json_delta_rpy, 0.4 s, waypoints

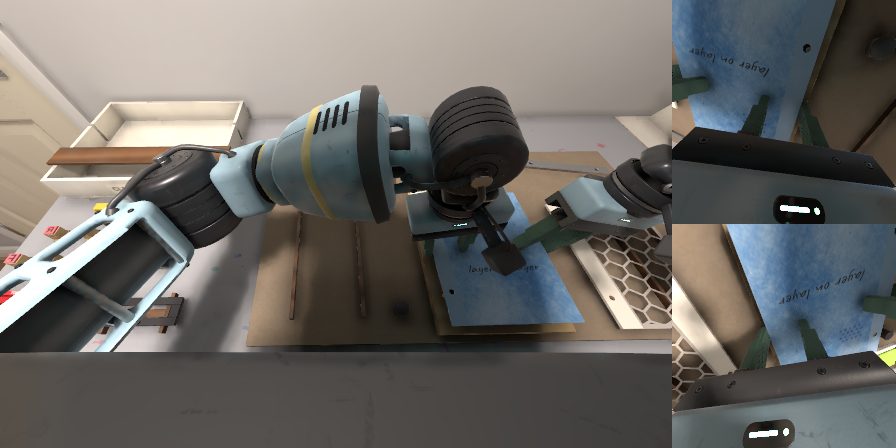R 394 -323 55, 0 23 -97, -1 97 23, 42. L 389 -175 55, 1 -26 -97, -1 97 -26, 41. Base. Head 0 57. Camera 208 0 397, 54 0 -84, 0 -100 0

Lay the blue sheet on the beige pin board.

{"right": {"position": {"x": 0.0, "y": 2.0, "z": -16.0}, "rotation": {"roll": 0.1, "pitch": 0.0, "yaw": -0.5}, "grip": 0.37}, "left": {"position": {"x": 0.0, "y": 0.0, "z": -16.0}, "rotation": {"roll": -0.1, "pitch": 0.5, "yaw": -0.1}, "grip": 0.36}, "base": {"forward": -0.1, "left": -0.2, "turn_left": 0.0}}
